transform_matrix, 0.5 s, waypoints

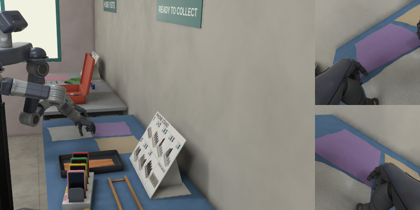R 354 287 22, 2 21 -98, 86 50 12, 39, tips 15 9 125, 15 84 125, 6 44 75, -10 40 66, -21 39 60. L 243 451 23, 19 -9 -98, -86 -49 -12, 39, tips 15 -10 125, 15 -84 126, 6 -43 75, -10 -40 66, -21 -39 60. Base. Camera 1176 -1644 820, -19 94 -28, 98 21 4
right matrix: -0.511 0.860 0.017 0.354 0.843 0.496 0.209 0.287 0.171 0.121 -0.978 0.022; gripper: 0.039; thumb: 0.015 0.009 0.125; index: 0.015 0.084 0.125; middle: 0.006 0.044 0.075; ring: -0.010 0.040 0.066; little: -0.021 0.039 0.060
left matrix: 0.471 -0.862 0.186 0.243 -0.866 -0.492 -0.089 0.451 0.168 -0.119 -0.979 0.023; gripper: 0.039; thumb: 0.015 -0.010 0.125; index: 0.015 -0.084 0.126; middle: 0.006 -0.043 0.075; ring: -0.010 -0.040 0.066; little: -0.021 -0.039 0.060
base: 0.000 0.000 0.000

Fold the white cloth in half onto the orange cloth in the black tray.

right matrix: -0.511 0.860 0.018 0.353 0.843 0.496 0.210 0.287 0.171 0.123 -0.978 0.018; thumb: 0.014 0.009 0.125; middle: 0.006 0.044 0.074; ring: -0.010 0.040 0.067; little: -0.021 0.039 0.059
left matrix: 0.471 -0.863 0.186 0.242 -0.866 -0.492 -0.090 0.451 0.169 -0.119 -0.978 0.019; ring: -0.010 -0.040 0.065; little: -0.021 -0.039 0.059
